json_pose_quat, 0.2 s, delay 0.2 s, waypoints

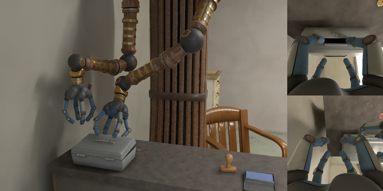R 529 -343 159, 0 0 -100, 70 72 0, 54, tips 0 -37 179, 37 0 179, 0 37 179, -37 0 179. L 550 -173 98, 62 0 -79, -56 70 -44, 100, tips 0 60 178, 60 1 179, 0 -60 179, -60 0 179. Camera 1720 425 577, -92 -33 -21, -34 94 -1
{"right": {"position": [0.529, -0.343, 0.159], "rotation": [0.000, 0.375, 0.927, 0.001], "gripper": 0.054, "thumb": [0.000, -0.037, 0.179], "index": [0.037, 0.000, 0.179], "middle": [0.000, 0.037, 0.179], "ring": [-0.037, 0.000, 0.179]}, "left": {"position": [0.550, -0.173, 0.098], "rotation": [0.303, -0.366, 0.871, -0.126], "gripper": 0.100, "thumb": [0.000, 0.060, 0.178], "index": [0.060, 0.001, 0.179], "middle": [0.000, -0.060, 0.179], "ring": [-0.060, 0.000, 0.179]}}

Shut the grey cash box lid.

{"right": {"ring": [-0.038, 0.000, 0.179]}, "left": {"position": [0.539, -0.173, 0.082], "rotation": [0.299, -0.365, 0.873, -0.121], "gripper": 0.099, "thumb": [0.000, 0.059, 0.179], "index": [0.060, 0.000, 0.179], "middle": [0.000, -0.059, 0.179]}}
